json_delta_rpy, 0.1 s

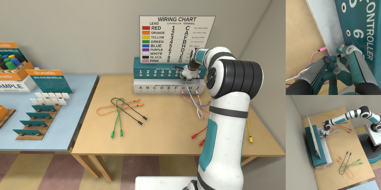R 749 -109 973, 32 -1 -95, 28 -95 10, 23, tips 0 24 108, 25 -8 147, 15 21 147, 4 -8 126, 23 9 81. Base. Head 0 45. Camera 24 186 1557, 71 0 -71, 0 -100 0

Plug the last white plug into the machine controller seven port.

{"arm": {"grip": 0.20}}
